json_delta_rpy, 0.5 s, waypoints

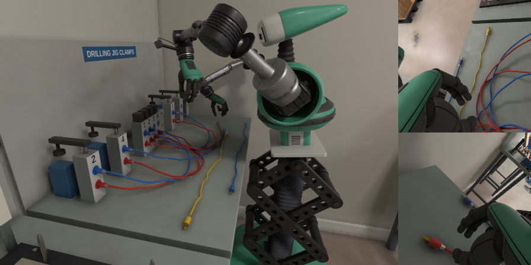R 352 -344 928, 0 -10 -99, -96 -29 3, 25, tips 15 27 124, 24 67 125, 6 67 125, -10 40 66, -21 39 59. L 406 142 1126, 23 -14 -96, 70 -67 26, 25, tips 15 -27 124, 23 -67 125, 7 -66 125, -10 -40 66, -21 -39 59. Base. Camera 139 972 1310, 23 -91 -35, -97 -25 0

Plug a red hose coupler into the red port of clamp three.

{"right": {"position": {"x": 6.7, "y": -21.9, "z": -55.4}, "rotation": {"roll": -2.4, "pitch": -1.1, "yaw": -0.8}, "thumb": {"thumb_x": 0.0, "thumb_y": 0.1, "thumb_z": 0.0}, "index": {"index_x": 0.0, "index_y": -0.1, "index_z": 0.0}, "middle": {"middle_x": 0.1, "middle_y": 0.3, "middle_z": 0.0}, "ring": {"ring_x": 0.0, "ring_y": 0.0, "ring_z": -0.3}, "little": {"little_x": 0.5, "little_y": 0.0, "little_z": -0.7}}, "left": {"position": {"x": 0.0, "y": -0.1, "z": 0.0}, "rotation": {"roll": 0.0, "pitch": 0.0, "yaw": 0.1}, "thumb": {"thumb_x": -0.1, "thumb_y": -0.1, "thumb_z": 0.0}, "index": {"index_x": 0.0, "index_y": -0.8, "index_z": 0.0}, "middle": {"middle_x": -0.1, "middle_y": -0.7, "middle_z": 0.2}, "ring": {"ring_x": -0.1, "ring_y": 0.0, "ring_z": -0.1}, "little": {"little_x": 0.3, "little_y": 0.0, "little_z": 0.0}}, "base": {"forward": -0.1, "left": 0.0, "turn_left": 0.0}}
